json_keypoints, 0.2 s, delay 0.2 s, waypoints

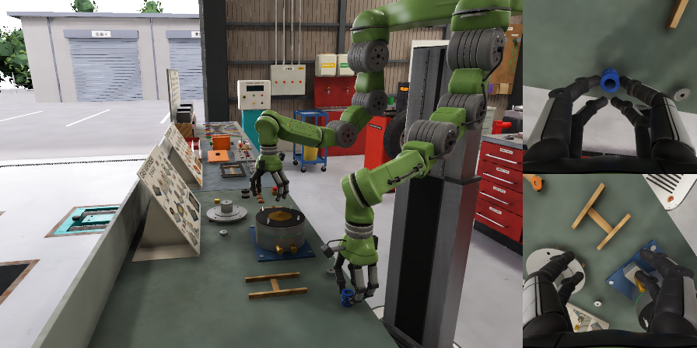R 489 -234 100, 0 0 -100, -40 92 0, 93, tips 18 -58 147, 18 51 147, -18 48 147, -18 -51 147. L 571 283 28, 0 0 -100, -19 -98 0, 23, tips 19 19 147, 18 -20 147, -18 -10 147, -18 9 147. Base. Camera 1107 794 519, -48 -83 -28, -87 50 -1
{"right": {"points": [488.9, -234.6, 220.3, 511.4, -286.3, 100.2, 465.7, -182.7, 100.4], "thumb": [18.4, -58.2, 146.9], "index": [18.4, 51.0, 146.7], "middle": [-18.4, 48.0, 146.6], "ring": [-18.4, -51.0, 146.7]}, "left": {"points": [571.2, 283.6, 147.6, 566.6, 262.2, 27.6, 574.6, 304.6, 27.5], "thumb": [18.7, 19.3, 146.5], "index": [18.4, -19.9, 147.3], "middle": [-18.4, -10.1, 146.9], "ring": [-18.4, 9.3, 147.0]}, "base": [0.0, 0.0, 0.000]}

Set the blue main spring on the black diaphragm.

{"right": {"points": [488.3, -234.6, 220.4, 504.3, -271.7, 100.4, 472.5, -197.6, 100.4], "thumb": [18.4, -42.9, 146.9], "index": [18.4, 31.5, 146.6], "middle": [-18.4, 28.8, 146.6], "ring": [-18.4, -31.5, 146.6]}, "left": {"points": [571.2, 283.7, 147.5, 568.2, 270.4, 27.5, 573.1, 296.2, 27.4], "thumb": [18.7, 13.3, 144.5], "index": [18.4, -8.9, 143.3], "middle": [-18.4, -0.3, 142.3], "ring": [-18.4, -1.2, 142.4]}, "base": [-0.8, -0.2, 0.000]}
